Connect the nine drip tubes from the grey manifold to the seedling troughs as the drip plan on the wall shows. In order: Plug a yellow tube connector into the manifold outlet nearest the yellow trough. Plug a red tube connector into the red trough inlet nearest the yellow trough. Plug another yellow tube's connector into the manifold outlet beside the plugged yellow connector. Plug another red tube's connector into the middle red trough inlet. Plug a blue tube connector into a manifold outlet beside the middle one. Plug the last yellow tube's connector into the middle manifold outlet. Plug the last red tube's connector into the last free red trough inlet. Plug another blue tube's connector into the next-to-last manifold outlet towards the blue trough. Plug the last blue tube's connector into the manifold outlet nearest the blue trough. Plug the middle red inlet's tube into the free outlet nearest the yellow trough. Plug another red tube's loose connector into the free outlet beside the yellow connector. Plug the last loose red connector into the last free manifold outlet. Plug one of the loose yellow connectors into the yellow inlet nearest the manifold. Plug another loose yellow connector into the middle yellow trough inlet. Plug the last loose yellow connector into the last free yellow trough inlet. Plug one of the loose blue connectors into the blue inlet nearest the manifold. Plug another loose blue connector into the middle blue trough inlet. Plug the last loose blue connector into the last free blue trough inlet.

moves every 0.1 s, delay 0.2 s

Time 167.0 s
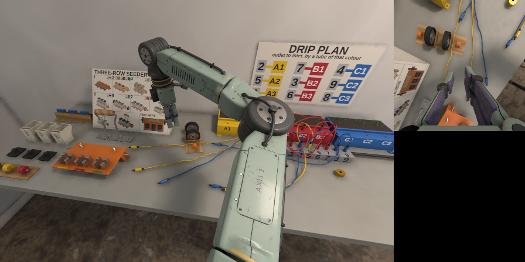C538 R476592389508600502531499405022e537555331 E509538

R441518511500512504500e456509511
R443522511501512502500e453510510
R449526510502511501500e457511507
R457530510502509500500e462513504
R471531507501506500500e474513503
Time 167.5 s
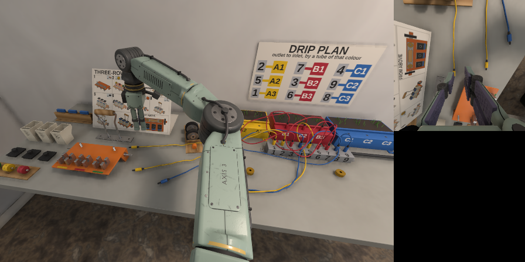C538 R443601395493600498509499400022e514561338 E509538

R484528505
R493521503
R499509502
hold
R501500500501500500500
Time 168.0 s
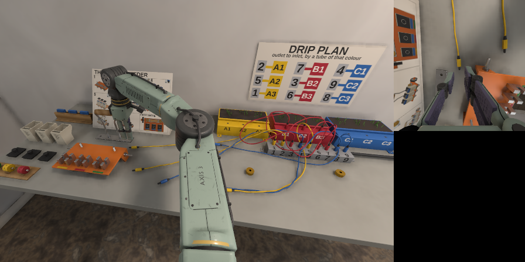C538 R429615397493600499500499400022e500568340 E509538

hold
hold
hold
R513515501500495500500
R523530501500491500500
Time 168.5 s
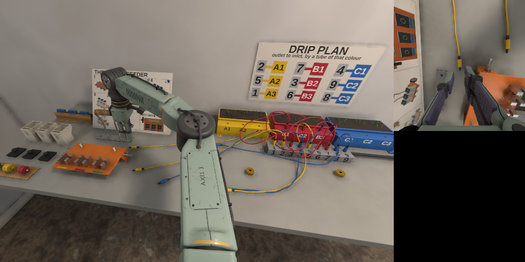C538 R429616398493600500499500400022e501568340 E509538

R519534502499493500500
R505527500
R498521499e501509500
R498516500e499504500
R500509501
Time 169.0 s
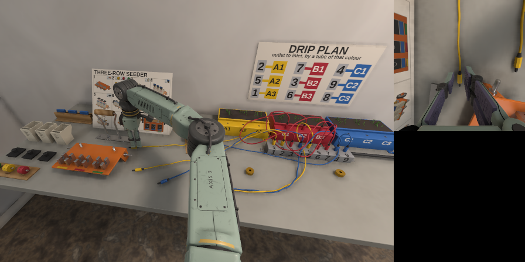C538 R435628398493600499508500400022e508575340 E509538

R500503500
hold
R500502500500500500478
hold
hold
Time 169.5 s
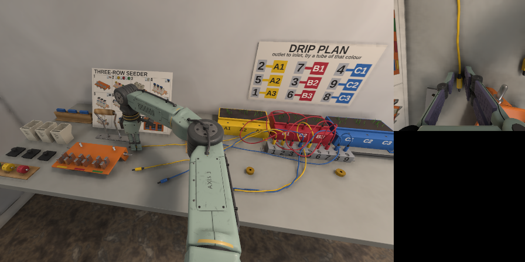C538 R434631398493600499508500400022e508576341 E509538

hold
hold
hold
hold
hold
